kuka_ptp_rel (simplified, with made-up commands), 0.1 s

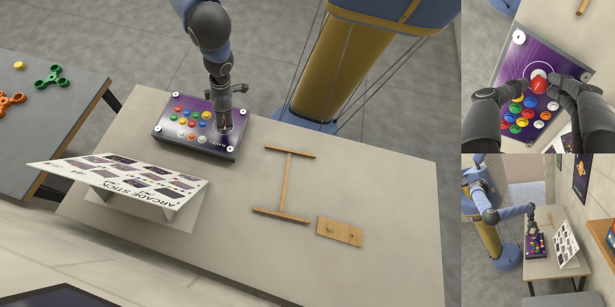R joints 91 62 -109 120 -75 -9 115, 596 -384 114, -1 0 -100, 85 52 -1, 35, tips 0 -29 176, 15 27 178, -15 28 178. Torso joints 818. Base. Camera 971 -183 765, -36 -17 -92, -40 92 -1

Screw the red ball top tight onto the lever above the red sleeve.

PTP_REL {A1 0.25, A2 -0.13, A3 -0.26, A4 0.00, A5 0.07, A6 0.07, A7 -10.21}
GRIP(37.3)
